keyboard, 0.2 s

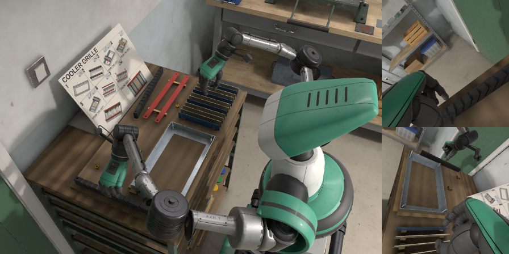R 86 889 968, 0 100 0, -80 0 -60, 16, tips 15 26 124, 15 69 126, 6 44 74, -10 40 66, -21 39 60. L -253 1000 589, 1 100 -1, 44 1 90, 14, tips 15 -26 124, 15 -67 126, 6 -43 75, -10 -40 66, -22 -39 59. Base. Camera 1080, 1 75 66, 100 -1 0

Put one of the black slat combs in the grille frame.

R> d3 r1 w4 x1 L> a2 f1 w1 q1 x1
